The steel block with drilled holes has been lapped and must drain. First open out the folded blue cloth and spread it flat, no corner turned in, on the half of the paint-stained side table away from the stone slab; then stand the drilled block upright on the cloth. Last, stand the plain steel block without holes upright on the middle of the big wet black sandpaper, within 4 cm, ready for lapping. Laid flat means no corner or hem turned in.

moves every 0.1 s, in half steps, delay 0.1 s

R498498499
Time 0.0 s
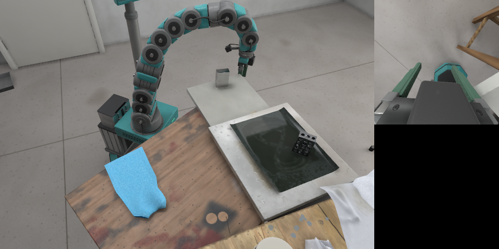C548 R559703499500600500457500410080e500624500

R499482497497502496500
R497462494496504491500
R494434490491504484500
R494406485488506477500
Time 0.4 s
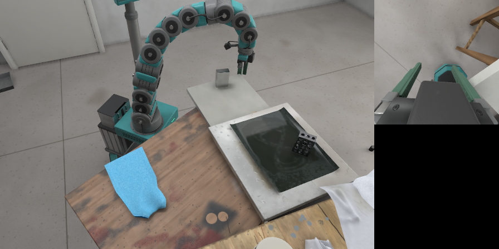C548 R559697498504600497455500410080e497623501

R495394481486508476500
R494390478486510476500
R490390476484510475500
R488390477484510475500
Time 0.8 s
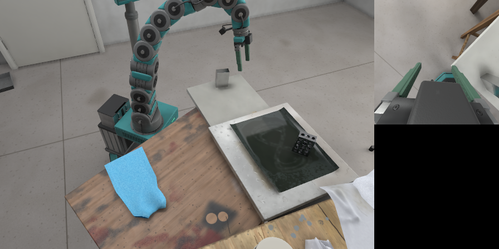C548 R558674494523596486450499414080e484616505

R486404472487512479500
R479416463487514482500
R467432452490516485500
R454450443494518490500
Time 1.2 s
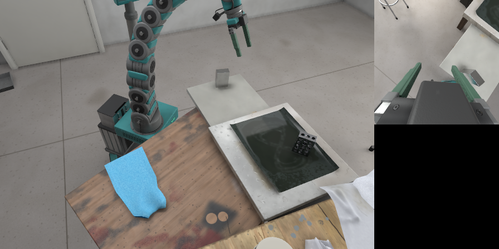C548 R553651486537589473440500420080e472611508

R445466431497522494500
R436482421498524499500
R430490416499526502500
R427494412501526503500
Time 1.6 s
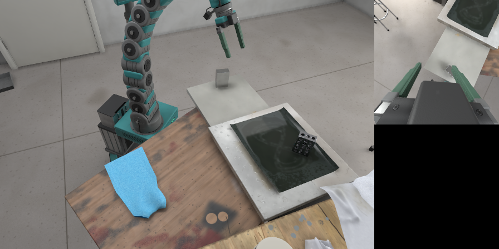C548 R540646469534588465427501432080e462608505

R427500412503526504500
R426504411503528504500
R425504413503528504500
R427504414503528504500
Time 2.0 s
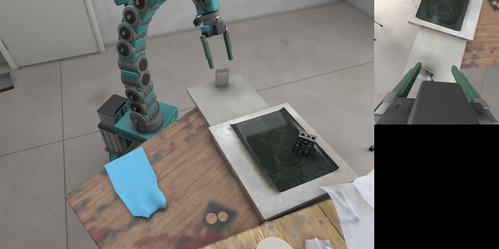C548 R524647450525589462415501448080e455607499

R427510414503528504500
R427514414504530502500
R427516414504530502500
R427520412504530502500
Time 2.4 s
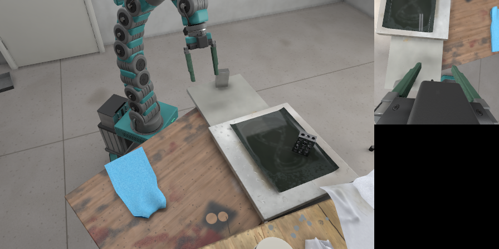C548 R510649433517590460406502465080e452606494

R427522412504530502500
R427522414504530502500
R428522415504532502500
R429524413504532500500
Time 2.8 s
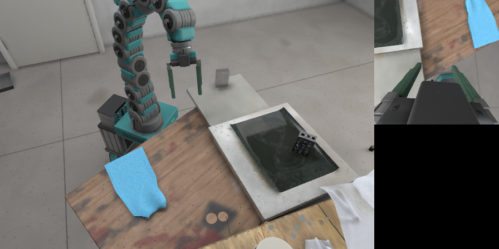C548 R492654412506592461401502490080e449607482

R429524413504530500500
R428522415504530502500
R428520415504530502500
R428522415504530502500
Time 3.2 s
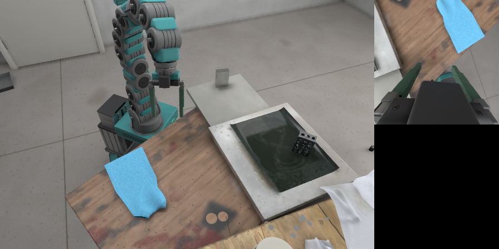C548 R478659396498593464401502510080e448608472

R428524415504530502500
R430524416502530501500
R430524416502530501500
R429524417504530502500
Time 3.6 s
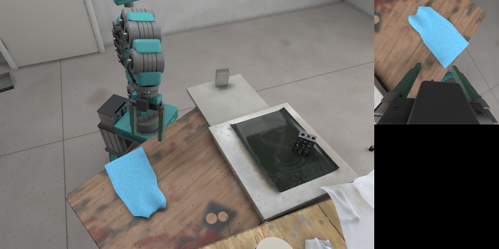C548 R460664375490595469406501535080e448611451

R438522429504526502500
R454516447502520501500
R473510469
R491504488499504502500
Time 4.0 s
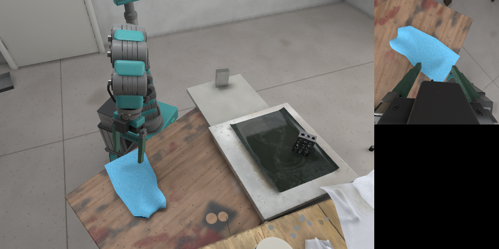C548 R450668363485595474413500548080e448615438

hold
hold
hold
R500498500
hold
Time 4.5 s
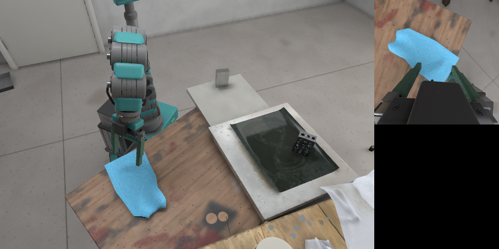C548 R450668362485595474413500549080e448615438

R500496500
hold
hold
R503500499498500499495
R509512487
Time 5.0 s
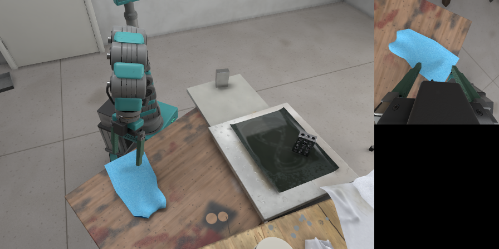C548 R450668362485595474413500549080e448615438

R520524472500500500488
R528538461
R530546457
R520544468
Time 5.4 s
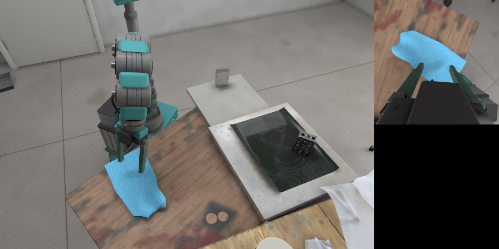C548 R454673356485595473413500549068e451618432

R509536480
R500520491
hold
hold
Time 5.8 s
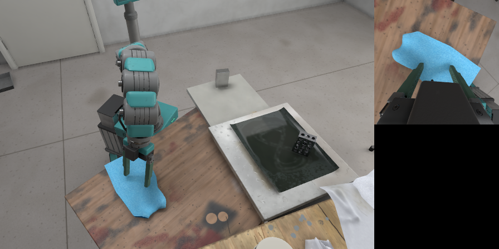C548 R457681351485595473413500549068e453621428

hold
hold
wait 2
R498498504
hold
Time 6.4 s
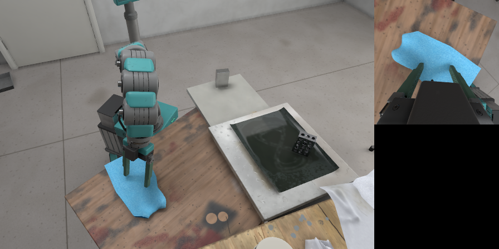C548 R457681351485595473413500549068e453621428

hold
hold
R501502503
R501506503
R499506502
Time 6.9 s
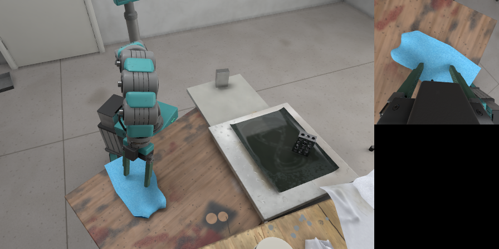C548 R457682351485595473413500549068e452621428

R500506500
R500508500
R500508500
R499506502
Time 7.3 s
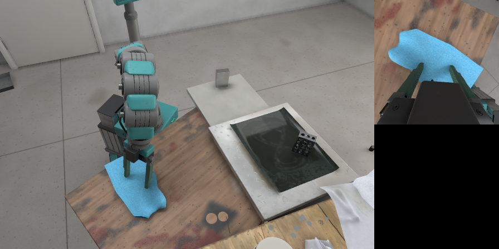C548 R457684351485595473413500549068e452621428

R499510502
R500498500
hold
hold
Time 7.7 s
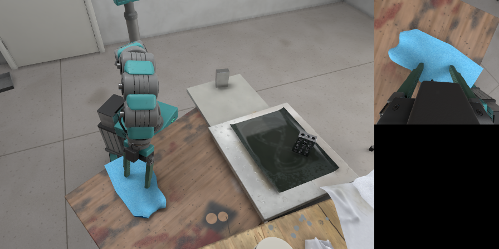C548 R457683351485595473413500549068e452621428

R499500502
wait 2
R489500494500482500500
R478500486500462500500
R473500483500454500500
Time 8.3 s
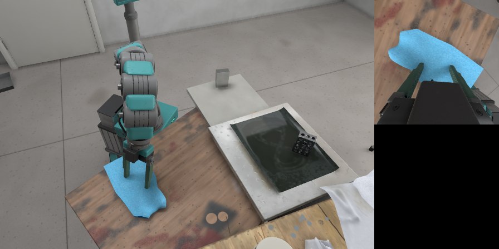C548 R455683350488595472408500540068e448621428

R473500483500454500500
R473500483500454500500
R475500484500452500500
R476500482497452501500
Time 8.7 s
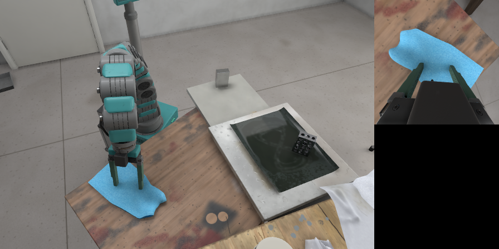C548 R450683347497595470400500510068e440622427

R475502484497454501500
R474502486500454500500
R475502484500452500500
R475500484500452500500
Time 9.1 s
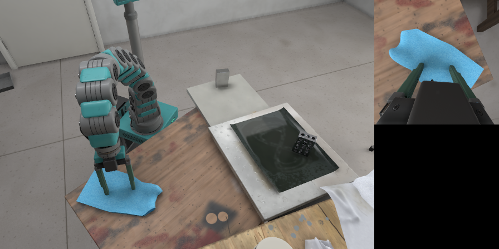C548 R444683343509595470404501473068e432626423

R476498485499458502497
R478488490499474502500
R480474496500494500490
R459478500502520501500
